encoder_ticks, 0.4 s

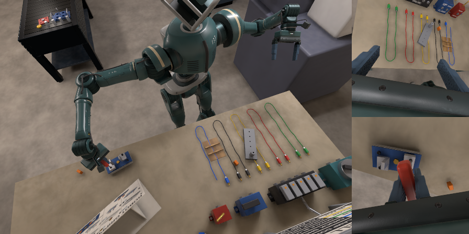R joints 88 112 -94 88 -89 84 -43, 220 -661 144, 1 0 -100, 33 -94 0, 16. L joints -11 60 53 133 -80 91 10, 343 340 321, 58 -45 -68, -42 -88 23, 110. Torso joints 485. Base. Camera 667 -466 1025, -45 22 -87, 56 83 -7
3050,3321,978,3054,1037,3002,1561,16,1923,2729,2646,3562,1139,3086,2167,110,485,0,0,2048

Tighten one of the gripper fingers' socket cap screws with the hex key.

3049,3322,980,3054,1037,3002,1560,0,1923,2730,2646,3562,1140,3086,2168,110,485,0,0,2048
